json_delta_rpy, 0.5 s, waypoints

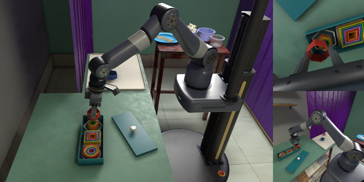R 624 240 79, 14 -1 -99, 2 100 -1, 49. Base. Camera 581 1075 754, -14 -82 -56, -99 13 6

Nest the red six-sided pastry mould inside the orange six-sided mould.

{"arm": {"position": {"x": 2.8, "y": 21.8, "z": -8.0}, "rotation": {"roll": 0.3, "pitch": -0.1, "yaw": 0.2}, "grip": 0.36}, "base": {"forward": 0.1, "left": -0.2, "turn_left": 0.0}}
